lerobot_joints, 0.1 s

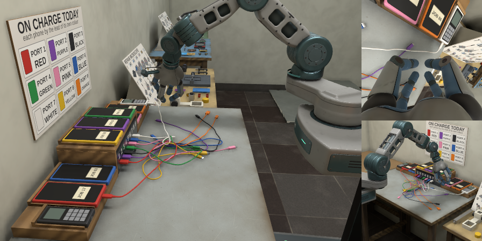R joints 62 -68 42 87 32 37 90, 623 -252 114, 18 -40 -90, -32 -89 34, 27, tips 0 -23 158, 23 0 158, 0 23 157, -23 0 157. Torso joints 595. Base. Camera 433 862 530, 11 -90 -42, -99 -12 0
{"j1.pos": 62.3, "j2.pos": -67.6, "j3.pos": 42.2, "j4.pos": 87.5, "j5.pos": 31.7, "j6.pos": 36.9, "j7.pos": 89.5, "grip.pos": 17, "thumb_x.pos": 0.0, "thumb_y.pos": -23.5, "thumb_z.pos": 157.8, "index_x.pos": 23.4, "index_y.pos": 0.0, "index_z.pos": 157.8, "middle_x.pos": 0.0, "middle_y.pos": 22.9, "middle_z.pos": 157.4, "ring_x.pos": -23.1, "ring_y.pos": 0.0, "ring_z.pos": 157.3, "t1.pos": 595.1, "forward.pos": 0.0, "left.pos": 0.0, "turn_left.pos": 0.0}

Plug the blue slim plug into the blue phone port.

{"j1.pos": 66.1, "j2.pos": -75.9, "j3.pos": 40.2, "j4.pos": 93.2, "j5.pos": 27.9, "j6.pos": 31.9, "j7.pos": 89.0, "grip.pos": 17, "thumb_x.pos": 0.0, "thumb_y.pos": -23.5, "thumb_z.pos": 157.7, "index_x.pos": 23.5, "index_y.pos": 0.0, "index_z.pos": 157.8, "middle_x.pos": 0.0, "middle_y.pos": 23.0, "middle_z.pos": 157.4, "ring_x.pos": -23.7, "ring_y.pos": 0.0, "ring_z.pos": 157.3, "t1.pos": 597.8, "forward.pos": 0.1, "left.pos": 0.0, "turn_left.pos": 0.0}
